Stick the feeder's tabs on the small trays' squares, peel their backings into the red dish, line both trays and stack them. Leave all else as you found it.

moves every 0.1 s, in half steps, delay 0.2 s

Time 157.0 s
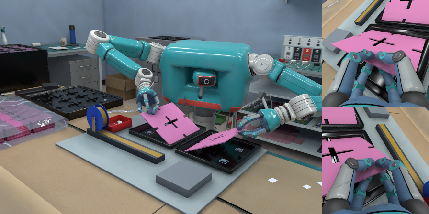C518 R491590521517545413406534500008t500488622i509500623m500510622r493500623e426532599 L570589481409541499480459589006t500511622i511500623m500491622r492500622e671577531

R492530508515510483500i495498497r504498498 L508528492513494485500m499502499
R494524507514508487500i495498497r505498497 L507524496510496486500m499502499
R496516505511506491500i495498497r505498497 L505516497508496488500m499502498
R499508504507502496500i495498498r505498498 L502508501504498493500m499503498
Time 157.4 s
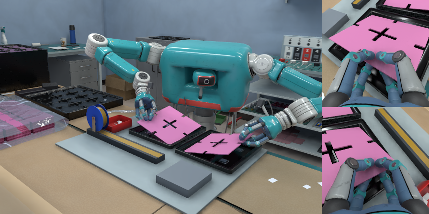C518 R488597522516552416412546512008t500489622i509500623m500510622r493500623e424536600 L572597479414551498470452583006t500511622i511500623m500491622r492500622e671574529

R499504502t500501500i498499499m500498499r502499499 L502502501503498497500i499500500m499502499r502500499
R499500502502500501500t500499500i500500501m500500499r501500500 Lt500501500i501500500m500501500r500500499
Rt500498500i502500500m500501500r499500500 Lt500502500i502500500m500499500r499500500
Rt500497500i503500500m500503500r497500500 Lt500503500i503500500m500497500r497500500
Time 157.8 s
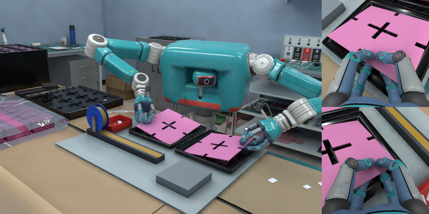C518 R487600523517556419415549517009t500489622i509500623m500511623r492500623e424536600 L573600478417556499466451580007t500511622i511500623m500490623r491500622e670573528

R502496501t500496500i504500499m500504500r496500499 Lt500504500i504500500m500496500r496500500
Rt500492500i510500499m500508500r488500499 Lt500508501i507500500m500491500r491500500
Ri509500500 Lt500506501
Rt500496500r492500500 Lt500504501r494500501
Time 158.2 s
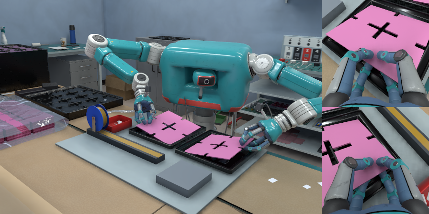C518 R487601523517557419415549517014t500486622i512500623m500514623r490500623e424536600 L573600478417556499465451580012t500514622i514500623m500488623r488500622e670573528

Rt500499501i503500501
Ri501500500 Lr498500501
R493494509500496500500 L507496496500506500500
R481488517500490500500 L519494484500514500500t500501500
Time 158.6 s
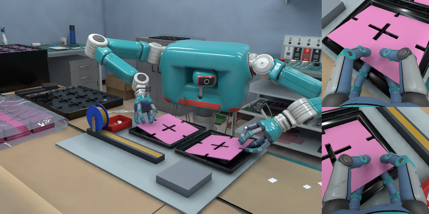C518 R487600523516557419415549517027t500480623i520500623m500520623r480500623e425536600 L573600478417556499465451580025t500519623i520500623m500481623r481500623e670573528

R471484523504486501500 L525492476499518498500
R468486526512484503500 L530490475498520493500
R473482524517486505500 L527484476497518487500
R479476517517490505500 L521478483498512479500
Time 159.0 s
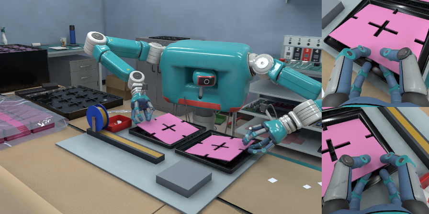C518 R484599526521558421414549512027t500480623i520500623m500520623r480500623e422532606 L576599475418557506472451582026t500520623i520500623m500480623r480500623e668574527

R487480511512496503500 L513480489497508481500
R494490507506498502500
L502496501
hold
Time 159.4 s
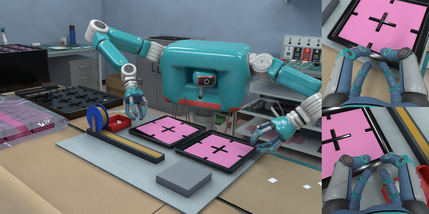C518 R479595530525567430411545511027t500480623i520500623m500520623r480500623e424520611 L581596471426567512475456586027t500520623i520500623m500480623r480500623e664569522

hold
hold
R511492499510514492500t500496500i504500500m500504500r495500500 L473496507498500491500t500496500i496500500m500504500r505500500
R520488495526530482500 L440496513495500480500
